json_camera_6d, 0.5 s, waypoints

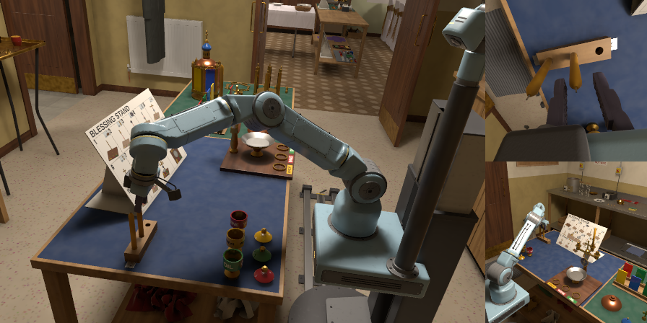R -269 117 988, -26 83 49, 14 -47 87, 30. Base. Camera 731, 6 -88 -48
{"arm": {"position": [-0.269, 0.117, 0.988], "rotation": [-0.957, -0.289, -0.007, 0.136, -0.472, 0.871], "gripper": 0.030}, "base": [0.000, 0.000, 0.000]}

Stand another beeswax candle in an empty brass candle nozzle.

{"arm": {"position": [-0.277, 0.141, 1.007], "rotation": [-0.954, -0.298, -0.005, 0.141, -0.465, 0.874], "gripper": 0.030}, "base": [0.000, 0.001, 0.000]}
